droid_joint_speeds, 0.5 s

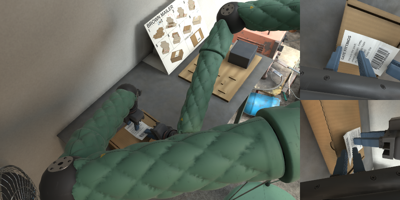R joints 71 -11 -121 94 14 -89 28, 579 344 99, 81 13 -57, 56 10 82, 13. L joints 76 58 -111 106 72 -62 -26, 669 360 80, 0 0 -100, -99 -17 0, 37. Torso joints 901. Camera 125 672 1041, 49 -38 -79, -67 -74 -6

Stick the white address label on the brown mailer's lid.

[0.09, 0.21, 0.18, 0.44, 0.35, -0.07, -0.09, 0.63, -0.02, 0.04, -0.01, 0.09, -0.06, -0.01, 0.07, 0.66, -0.003]
